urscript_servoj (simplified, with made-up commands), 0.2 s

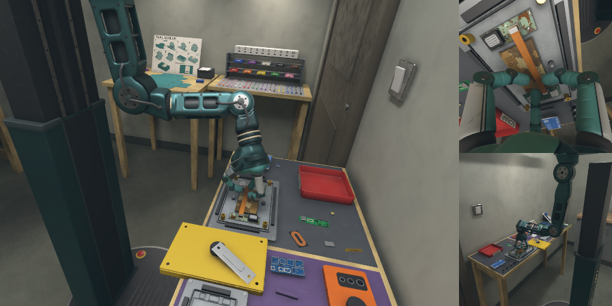R joints -10 0 95 -32 -76 -115, 418 9 875, 0 6 -100, -61 79 5, 24, tips 0 -20 136, 18 10 136, -17 10 137. Torso joints 829. Base. Camera 463 -559 1305, -16 86 -48, 98 21 6
servoj([-0.1665, -0.0018, 1.6567, -0.5615, -1.3213, -2.0030])
rq_move(214)
set_thumb([0.000, -0.020, 0.136])
set_index([0.018, 0.010, 0.136])
set_middle([-0.017, 0.010, 0.137])
set_torso([0.829])
set_base([0.000, 0.000, 0.0000])

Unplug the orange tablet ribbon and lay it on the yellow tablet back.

servoj([-0.1670, 0.0222, 1.6177, -0.6370, -1.3784, -1.9218])
rq_move(213)
set_thumb([0.000, -0.020, 0.137])
set_index([0.019, 0.011, 0.137])
set_base([0.000, 0.000, 0.0001])
